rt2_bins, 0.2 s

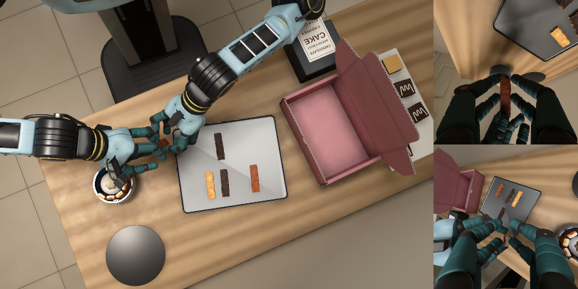R 437 -69 190, 26 58 -77, 30 -81 -51, 11, tips 19 -13 132, 19 14 131, -19 13 132, -19 -15 131. L 410 -31 146, 21 -59 -78, 94 35 -1, 15, tips 19 16 131, 19 -16 131, -19 -16 131, -19 16 131. Base. Camera 572 14 1060, -12 6 -99, 36 93 1

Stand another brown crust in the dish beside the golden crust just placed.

0 127 128 127 128 128 128 251 128 132 128 128 125 128 128 125 128 128 131 128 128 128 128 128 128 128 220 128 128 128 128 128 128 128 128 128 128 128 128 128 128 128
